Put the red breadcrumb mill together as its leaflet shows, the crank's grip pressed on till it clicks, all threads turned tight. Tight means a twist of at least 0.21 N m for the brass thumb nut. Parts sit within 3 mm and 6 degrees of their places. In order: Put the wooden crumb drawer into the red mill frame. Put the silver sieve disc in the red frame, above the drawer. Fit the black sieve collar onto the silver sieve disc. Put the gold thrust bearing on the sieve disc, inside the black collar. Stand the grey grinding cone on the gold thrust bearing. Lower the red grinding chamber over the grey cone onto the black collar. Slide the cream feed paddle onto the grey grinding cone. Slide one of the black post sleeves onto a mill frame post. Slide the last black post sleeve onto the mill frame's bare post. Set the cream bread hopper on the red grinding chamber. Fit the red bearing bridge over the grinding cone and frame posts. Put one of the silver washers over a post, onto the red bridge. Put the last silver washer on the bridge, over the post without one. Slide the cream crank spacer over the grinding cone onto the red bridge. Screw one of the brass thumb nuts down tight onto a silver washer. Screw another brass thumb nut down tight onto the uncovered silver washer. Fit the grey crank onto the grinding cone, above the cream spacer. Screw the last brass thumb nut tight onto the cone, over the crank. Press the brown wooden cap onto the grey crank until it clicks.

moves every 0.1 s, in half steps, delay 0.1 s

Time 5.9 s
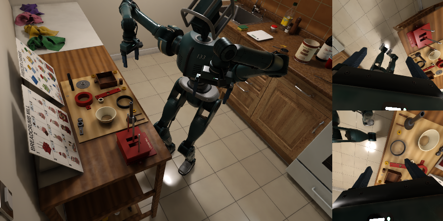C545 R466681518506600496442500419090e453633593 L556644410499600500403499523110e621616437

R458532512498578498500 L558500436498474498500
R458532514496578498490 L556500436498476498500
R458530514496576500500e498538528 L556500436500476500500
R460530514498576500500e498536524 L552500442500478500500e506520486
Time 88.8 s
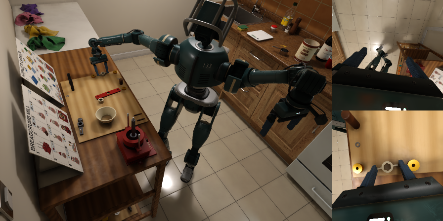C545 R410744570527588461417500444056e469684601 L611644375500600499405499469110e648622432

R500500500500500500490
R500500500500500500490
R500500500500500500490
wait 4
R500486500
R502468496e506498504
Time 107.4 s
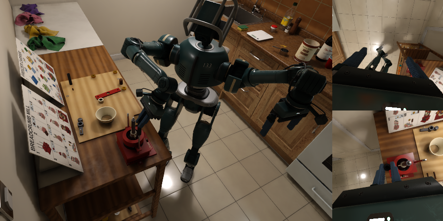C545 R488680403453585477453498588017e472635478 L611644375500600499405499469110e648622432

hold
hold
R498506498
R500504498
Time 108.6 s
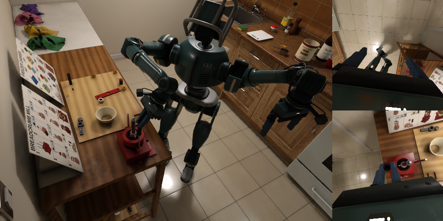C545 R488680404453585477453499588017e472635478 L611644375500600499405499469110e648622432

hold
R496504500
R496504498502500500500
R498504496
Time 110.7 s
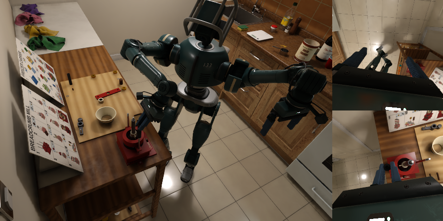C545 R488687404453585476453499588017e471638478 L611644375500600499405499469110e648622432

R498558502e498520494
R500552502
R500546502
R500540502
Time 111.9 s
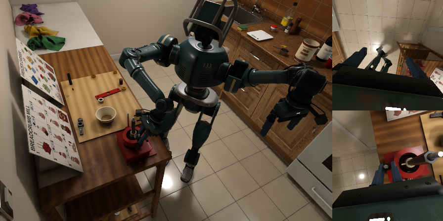C545 R488708404453586478453498588025e469647475 L611644375500600499405499469110e648622432

R500500500500500500500
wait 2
R506486502
R512470504
R522444508
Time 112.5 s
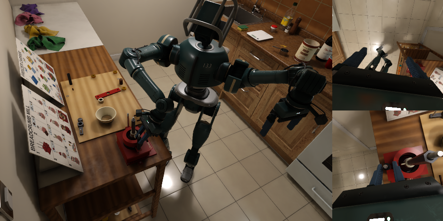C545 R488707404453586478453498588028e470647475 L611644375500600499405499469110e648622432

R526420514
R514398516
R492392522502502498500
R458414546502508498500
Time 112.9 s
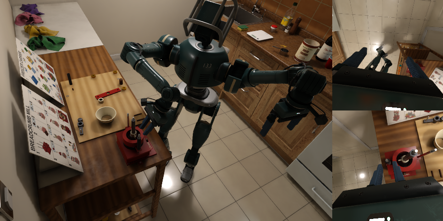C545 R492691406453585477453498588028e471639477 L611644375500600499405499469110e648622432

R430452572500512500500
R414490586500516500500
R410514590500516500500
R410526592500516500500e428508586
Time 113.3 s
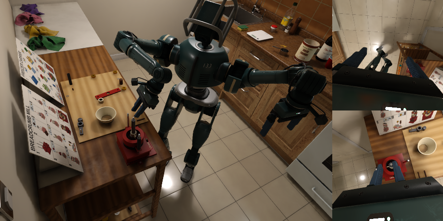C545 R479679420452586481460498592028e460633490 L611644375500600499405499469110e648622432

R410528592500516500500
R410528592500516500500
R410528592500516500500
R410528592502516500500
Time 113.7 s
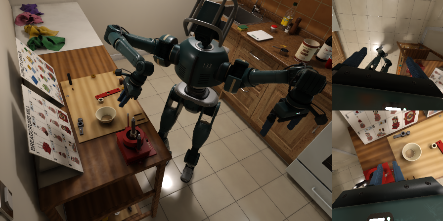C545 R460684439450586486471499596028e445636509 L611644375500600499405499469110e648622432

R412528592502516500500
R412528590500516500500e472536604
R412526590500516500500e480538606
R412526590500516500500e488546602
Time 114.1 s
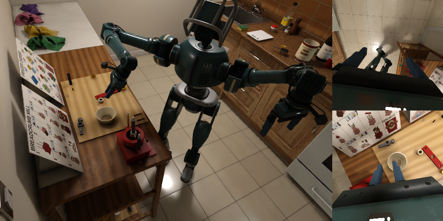C545 R441690459449586491482499598028e437645531 L611644375500600499405499469110e648622432

R412526592500516500500e496552600
R412528592500516500500e504554596
R412526590500516502500
R412526590500516502500
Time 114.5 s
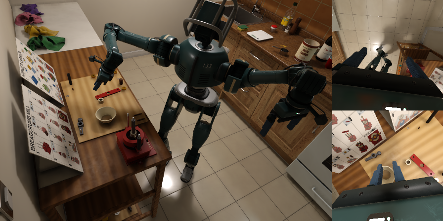C545 R422696478449586497494500600028e436655553 L611644375500600499405499469110e648623432

R412526592500516500500
R412526592500516500500
R412526590500516502510
R412526590500516502500
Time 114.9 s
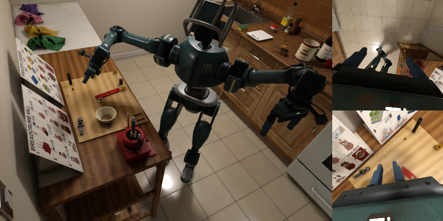C545 R402702498449586502505501600028e440667570 L611644375500600499405499469110e648623432

R412526592500516502500
R414526592500516502500
R412526592500516502500e516520522
R412526590500514502500e510520512
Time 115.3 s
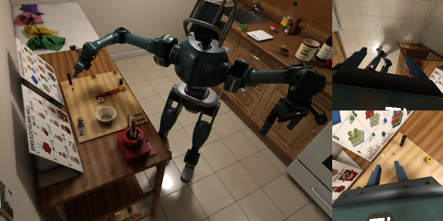C545 R384708517449586508517501598038e445672579 L611644375500600499405499469110e648623432

R414528586500514502500
R430536572500512502500
R448544554500510502500
R472544528
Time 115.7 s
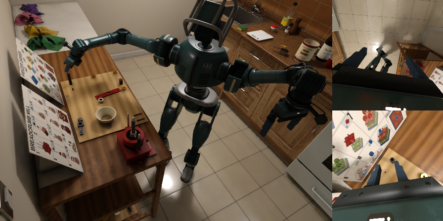C545 R366714536450586513527501596038e447675581 L611644375500600499405499469110e648622432

R490534506
R498518496
R500504496
hold
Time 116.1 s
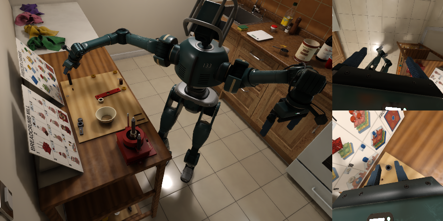C545 R362722539450585514530501596038e446674581 L611644375500600499405499469110e648622432

hold
R500500500
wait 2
R500510500
R502520500
R502528500
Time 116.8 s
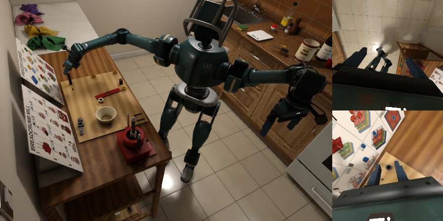C545 R362723539450585514530501596038e446674581 L611644375500600499405499469110e648622432

R500532500
R500530500
R500522500
hold
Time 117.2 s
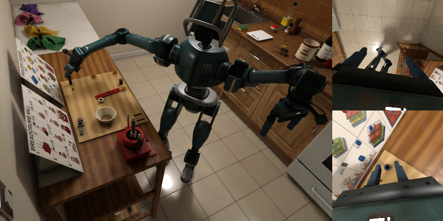C545 R362729539450585514530501595038e446674580 L611644375500600499405499469110e648622432

R500502500
R500500500
R500500500498500500462
hold
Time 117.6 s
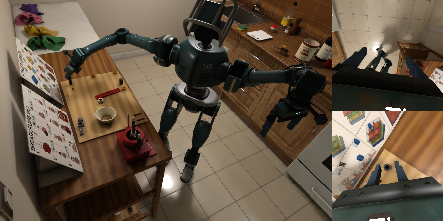C545 R362730539450585514530501596038e446674580 L611644375500600499405499469110e648622432

R500500500500500500500
hold
hold
hold
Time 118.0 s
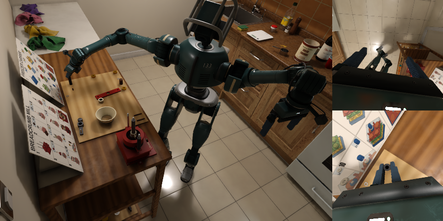C545 R362730539450585514530502596017e446674580 L611644375500600499405499469110e648622432

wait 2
R500486500
R502466498e504508504
R508438492500498500500e504512504
R518420480500496500500
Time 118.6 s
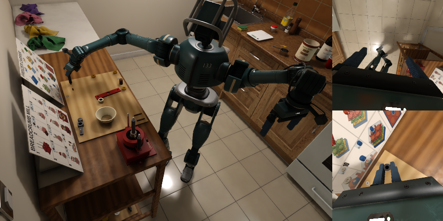C545 R363725539450585514529502596017e446675581 L611644375500600499405499469110e648622432

R546428452500490500500
R572446426502486500500
R586458414502482500500
R592462408500480498500
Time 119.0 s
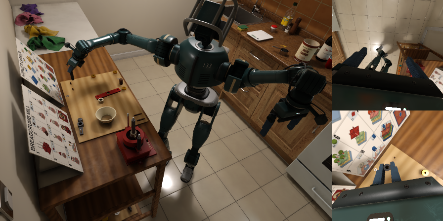C545 R374711527448585510521501598017e447675582 L611644375500600499405499469110e648622432

R594464408500480498500e486490480
R592466408500482498500
R592464408500482498500
R592464408500480498500
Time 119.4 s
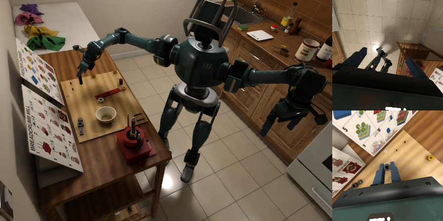C545 R394703508447585503507501600017e445673578 L611644375500600499405499469110e648623432

R594464408500480498500
R594464406500480498500
R594462406500480498500e476440428
R594464406500480498500e480434418
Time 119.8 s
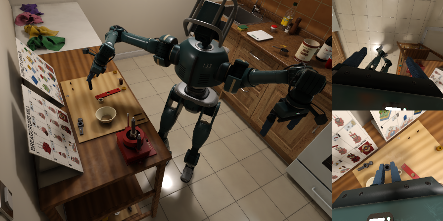C545 R414695489448585495492501600017e439664567 L611644375500600499405499469110e648622432

R592460408500482500500
R594464410500480498500
R592462408500480498500
R594464408500480498500
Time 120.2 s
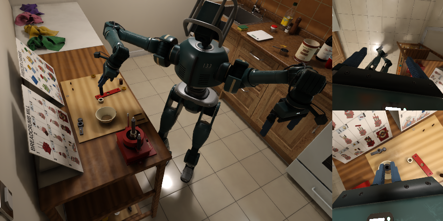C545 R434686470449585488478500598017e436651548 L611644375500600499405499469110e648623432

R594464408500480500500e518440402
R592462408498480500500e530442402
R592462410498480500500e538450402
R592464410500480498500e542460404
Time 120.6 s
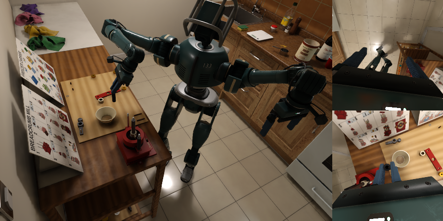C545 R454678450451585481464500593017e440638526 L611644375500600499405499469110e648622432

R582478420500484498500e542470416
R566496436498486500500
R538516462498490500500
R514526486
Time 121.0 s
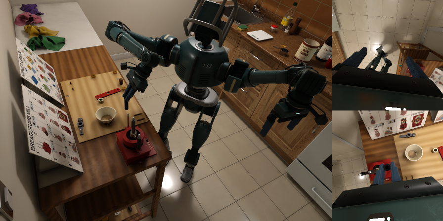C545 R471675435454585476454500589017e449631508 L611645374500600499405499469110e648622432

R502520498
hold
hold
hold
R498500500
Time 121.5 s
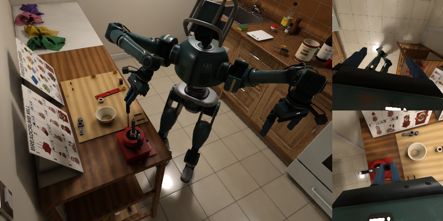C545 R471678434455586475453501588017e449633506 L611644375500600499405499469110e648622432

hold
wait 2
R500502502502500500500
R498506502504500500500
R498510500
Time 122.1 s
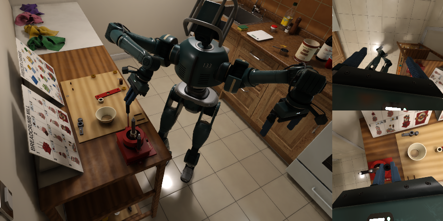C545 R471678434455586476453500588017e449633506 L611644375500600499405499469110e648622432

R500512500
R500512500
R500510500
hold
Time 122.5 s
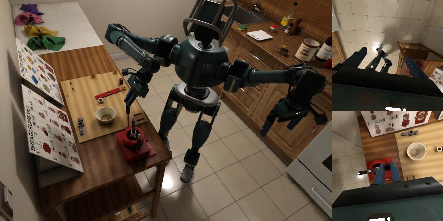C545 R471681434454586477453499588017e449633505 L611644375500600499405499469110e648622432

hold
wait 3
R500502500
R500500500
R500498500
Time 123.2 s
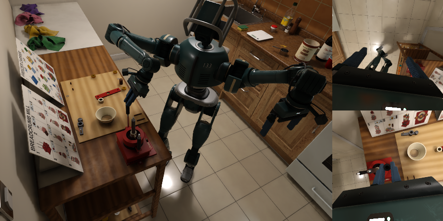C545 R471681434454586477453499588017e449633505 L611644375500600499405499469110e648622432

R502498500
R502500498
R500504498
R500506500
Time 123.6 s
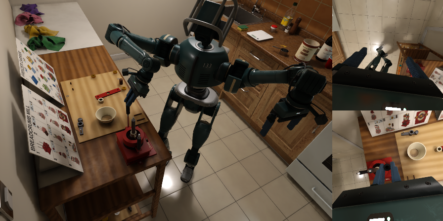C545 R471680434455586477453499588017e449633505 L611644375500600499405499469110e648622432

R500506502
hold
hold
hold
R500514500
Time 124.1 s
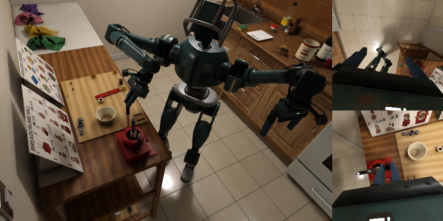C545 R471681434454586476453499588017e449634505 L611644375500600499405499469110e648622432

R500528500
R500542502
R500550502
R500556502
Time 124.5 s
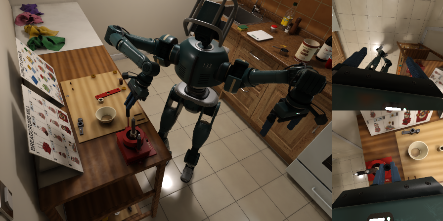C545 R471686434454586476453499588017e448636504 L611644375500600499405499469110e648622432

R500554502e498516490
R500556502
R500554502
R500548502
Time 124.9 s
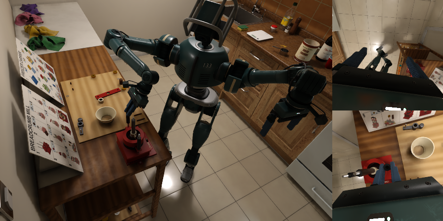C545 R471698434454586476453500588017e447640503 L611644375500600499405499469110e648622432

R500540502
R500528502
R500518502
hold
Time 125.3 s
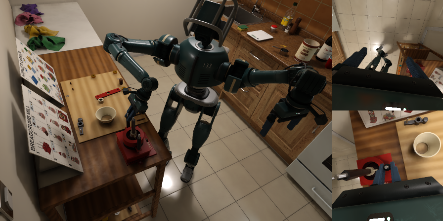C545 R471707434455586476453500588017e446644501 L611644375500600499405499469110e648622432

R500502502
hold
hold
R500502502502500500511
hold
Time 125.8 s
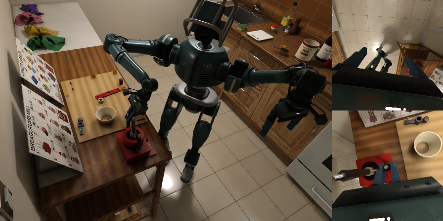C545 R471708434454586476453500588017e446645501 L611644375500600499405499469110e648622432

hold
hold
hold
hold
R504488502
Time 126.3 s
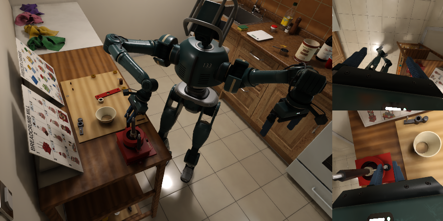C545 R471708434454586477453499588028e446645501 L611644375500600499405499469110e648622432

R512472504
R522448508
R524428514
R510420520506494500500e506458522
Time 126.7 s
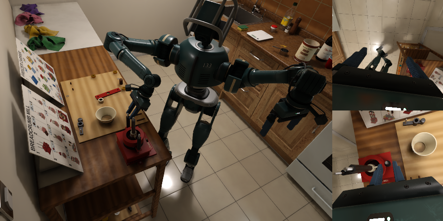C545 R474700436454586477453499588028e447642501 L611644375500600499405499469110e648622432

R488432526514488500500
R466482532520482502500
R452534540526476504500
R444564546530474506500
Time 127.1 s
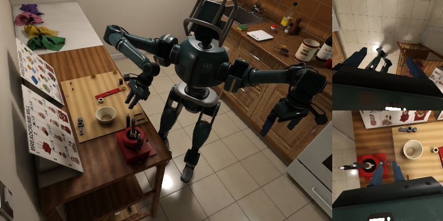C545 R470691442456588481444489582028e446636507 L611644375500600499405499469110e648622432

R444568546530472508500
R444570546528470512500
R446570544526470514500
R450574540524472514500e486526522
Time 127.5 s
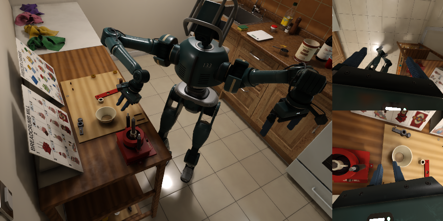C545 R458706452452587490430468564028e440644515 L611644375500600499405499469110e648622432

R456578534520476514500e490526512
R472580522514484510500e492530500
R486574512506492506500e496530490
R494556504
